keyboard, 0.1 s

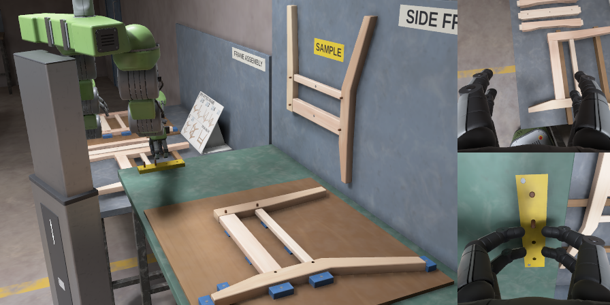R -322 775 1995, 0 100 0, -36 0 93, 23, tips 18 -20 131, 18 19 131, -18 19 131, -18 -20 130. L -671 644 2266, -12 88 47, 97 0 24, 126, tips 18 74 147, 18 -74 147, -18 -74 147, -18 74 147. Base. Camera 1646, -1 36 93, 100 3 0

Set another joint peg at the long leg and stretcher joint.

R> f6 x10 thumb 0 3 0 index 0 -3 0 middle 0 -3 0 ring 0 3 0
